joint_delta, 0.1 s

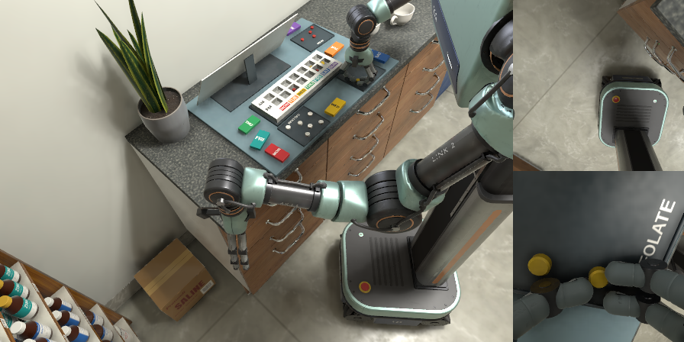R joints -41 44 115 37 -71 -140, 211 -382 19, -5 2 -100, -93 37 5, 7, tips 0 -12 129, 12 13 131, -12 10 130. L joints 21 1 87 1 -108 90, 522 241 124, 0 0 -100, 0 -100 0, 126, tips 0 75 145, 12 -74 147, -12 -74 147. Torso joints 932. Base. Camera 358 592 918, 16 -55 -82, -99 -9 -13

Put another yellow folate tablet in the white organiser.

R488534523517503528496t500503499i500497499m500500500 B500500500
